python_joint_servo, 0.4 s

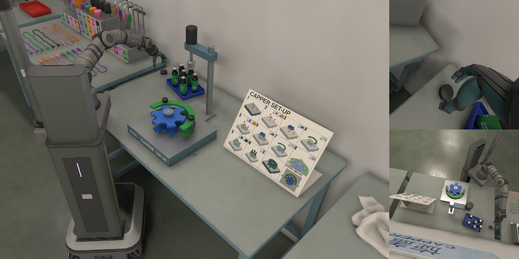R joints 16 69 -29 54 26 27 6, 607 -335 66, -1 0 -100, 71 -71 -1, 58, tips 12 4 104, 20 75 105, 5 75 105. Torso joints 586. Base. Camera -1281 -448 1082, 77 -5 -63, -5 -100 1
arm.servo_j([0.286, 1.212, -0.502, 0.941, 0.460, 0.464, 0.097])
arm.gripper.move(0.058)
arm.move_thumb(0.012, 0.004, 0.104)
arm.move_index(0.020, 0.075, 0.105)
arm.move_middle(0.005, 0.075, 0.105)
torso.move(0.586)
base.move(0.000, 0.000, 0.000)

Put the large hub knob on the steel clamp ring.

arm.servo_j([0.401, 1.331, -0.423, 0.742, 0.463, 0.492, -0.012])
